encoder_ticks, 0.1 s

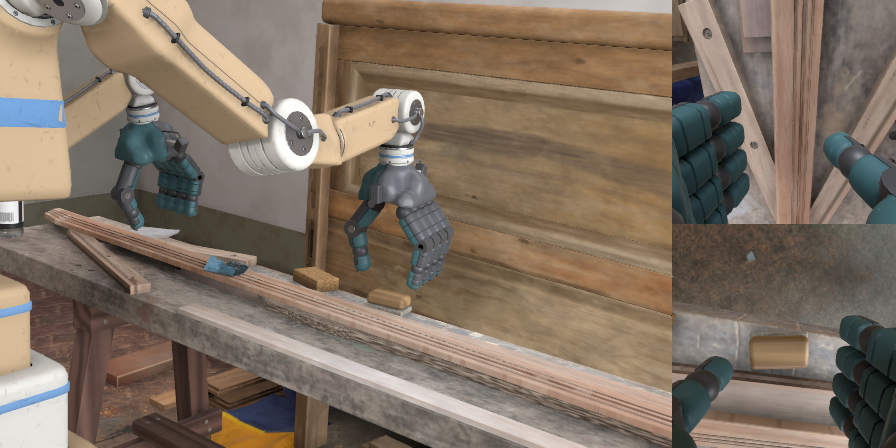R joints 54 14 51 13 -96 86, 694 -252 86, 6 -3 -100, 17 -99 4, 94, tips 0 -62 180, 43 59 184, 14 59 184, -14 59 184, -43 59 184. L joints 28 9 100 10 -111 10, 566 233 109, 19 0 -98, -98 1 -19, 72, tips 0 51 180, 43 -47 183, 14 -47 183, -14 -47 183, -43 -47 183. Torso joints 377. Camera -546 -1123 505, 76 61 -23, 64 -77 6
2660,2203,2625,2194,961,3032,94,0,-62,180,43,59,184,14,59,184,-14,59,184,-43,59,184,2371,2154,3183,2156,782,2156,72,0,51,180,43,-47,183,14,-47,183,-14,-47,183,-43,-47,183,377

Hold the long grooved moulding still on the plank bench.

2659,2202,2621,2193,966,3032,95,0,-62,180,43,59,184,14,59,184,-14,59,184,-43,59,184,2376,2153,3168,2156,779,2156,72,0,50,180,43,-47,183,14,-47,183,-14,-47,183,-43,-47,183,377
